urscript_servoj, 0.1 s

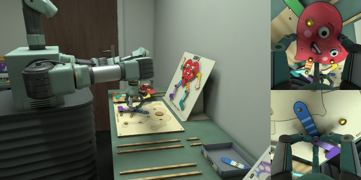R joints 92 0 -103 84 -113 91 62, 470 82 13, -1 1 -100, -99 10 1, 25, tips 0 -20 131, 19 10 132, -19 10 132. L joints 72 31 -52 68 117 -139 -112, 611 290 58, 0 0 -100, 98 -21 0, 119, tips 0 71 147, 59 -29 147, -59 -30 147. Torso joints 293. Base. Camera 118 -885 477, 33 89 -32, 94 -35 0
servoj([1.6094, 0.0003, -1.8022, 1.4655, -1.9757, 1.5958, 1.0809]) # right
rq_move(209) # right
set_thumb([0.000, -0.020, 0.131]) # right
set_index([0.019, 0.010, 0.132]) # right
set_middle([-0.019, 0.010, 0.132]) # right
servoj([1.2556, 0.5452, -0.9145, 1.1851, 2.0379, -2.4251, -1.9524]) # left
rq_move(42) # left
set_thumb([0.000, 0.071, 0.147]) # left
set_index([0.059, -0.029, 0.147]) # left
set_middle([-0.059, -0.030, 0.147]) # left
set_torso([0.293])
set_base([0.000, 0.000, 0.0000])

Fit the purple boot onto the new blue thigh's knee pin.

servoj([1.5959, 0.0007, -1.8084, 1.4638, -1.9841, 1.5858, 1.0862]) # right
rq_move(236) # right
set_thumb([0.000, -0.018, 0.130]) # right
set_index([0.012, 0.009, 0.128]) # right
set_middle([-0.012, 0.009, 0.129]) # right
servoj([1.2567, 0.5452, -0.9149, 1.1846, 2.0398, -2.4258, -1.9518]) # left
rq_move(69) # left
set_thumb([0.001, 0.055, 0.149]) # left
set_index([0.044, -0.015, 0.148]) # left
set_middle([-0.046, -0.021, 0.148]) # left
